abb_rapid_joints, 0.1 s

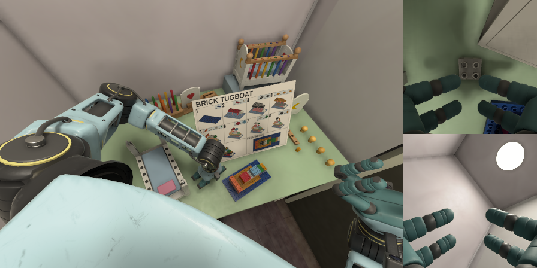R joints -29 10 7 137 -21 64 98, 298 -165 469, 16 50 85, -1 -86 51, 34, tips 19 -25 109, 19 25 109, -19 25 110, -19 -25 110. L joints 60 39 -104 119 -128 75 63, 299 101 24, 0 0 -100, 90 -43 0, 18, tips 19 17 109, 19 -17 109, -19 -17 109, -19 17 109. Torso joints 732. Base. Head 29 57. Camera 112 33 659, 47 26 -84, 48 -88 0
T_ROB_R: MoveAbsJ [-28.6,9.6,6.5,137.1,-21.5,63.6,97.6], vmax, fine, tool0;
T_ROB_R: g_MoveTo 33.5;
T_ROB_R: Set_thumb [18.6,-24.7,109.3];
T_ROB_R: Set_index [18.6,25.1,109.3];
T_ROB_R: Set_middle [-18.6,25.0,109.8];
T_ROB_R: Set_ring [-18.6,-25.0,109.7];
T_ROB_L: MoveAbsJ [60.2,39.4,-104.2,119.2,-127.8,74.6,62.8], vmax, fine, tool0;
T_ROB_L: g_MoveTo 18.3;
T_ROB_L: Set_thumb [18.6,17.1,108.7];
T_ROB_L: Set_index [18.6,-17.5,108.8];
T_ROB_L: Set_middle [-18.6,-17.5,109.0];
T_ROB_L: Set_ring [-18.6,17.4,109.1];
Set_torso [731.8];
Set_base [0.0,0.0,0.0];
Set_head [28.6,57.3];

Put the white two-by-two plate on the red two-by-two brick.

T_ROB_R: g_MoveTo 33.7;
T_ROB_R: Set_thumb [18.6,-24.7,110.1];
T_ROB_R: Set_index [18.6,25.3,110.1];
T_ROB_R: Set_middle [-18.6,24.6,109.9];
T_ROB_R: Set_ring [-18.6,-25.2,109.8];
T_ROB_L: MoveAbsJ [58.7,38.5,-104.9,116.6,-129.2,72.7,62.4], vmax, fine, tool0;
T_ROB_L: g_MoveTo 18.7;
T_ROB_L: Set_index [18.6,-18.0,108.7];
T_ROB_L: Set_middle [-18.6,-17.9,108.7];
T_ROB_L: Set_ring [-18.6,17.9,108.8];
Set_base [0.0,-0.1,0.0];
